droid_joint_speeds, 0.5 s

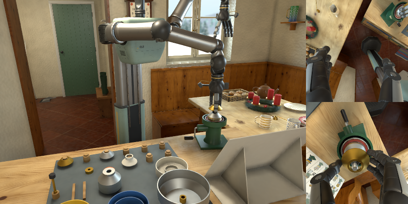R joints 94 -12 -116 54 -69 20 31, 590 86 213, 0 3 -100, -60 80 3, 69, tips 0 -47 145, 23 33 147, 0 40 147, -23 32 147. L joints 9 141 6 115 -78 52 -151, 364 430 566, 0 0 -100, 0 -100 0, 126, tips 0 76 145, 23 -74 147, 0 -74 147, -23 -74 147. Torso joints 922. Base. Camera 1230 -857 607, -74 60 -31, 63 77 -2

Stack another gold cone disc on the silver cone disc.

[0.00, 0.02, 0.01, 0.03, 0.00, -0.01, 0.01, 0.57, 0.000, 0.000, 0.000, 0.000, 0.000, 0.000, 0.000, 0.000, 0.000, 0.000, 0.000, 0.000, 0.00, 0.00, 0.00, 0.00, 0.00, 0.00, 0.00, 0.00, 0.000, 0.000, 0.000, 0.000, 0.000, 0.000, 0.000, 0.000, 0.000, 0.000, 0.000, 0.000, 0.000, 0.000, 0.000, 0.000]
